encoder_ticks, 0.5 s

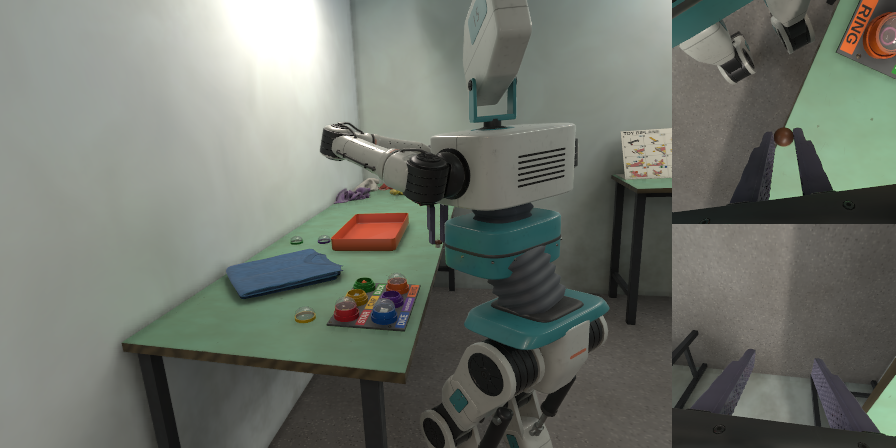R joints 88 58 -88 42 -105 70 -142, 577 -680 92, 25 -32 -91, 79 62 0, 73. L joints 106 11 -99 123 -83 77 -88, 283 -8 103, 7 -2 -100, 32 95 0, 25. Torso joints 317. Base. Camera -663 878 485, 85 -48 -24, -51 -86 -9
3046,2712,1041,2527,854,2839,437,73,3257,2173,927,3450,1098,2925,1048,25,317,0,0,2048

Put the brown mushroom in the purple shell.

3046,2713,1042,2528,855,2838,431,73,3257,2171,927,3450,1098,2925,1048,19,317,11,1,2243
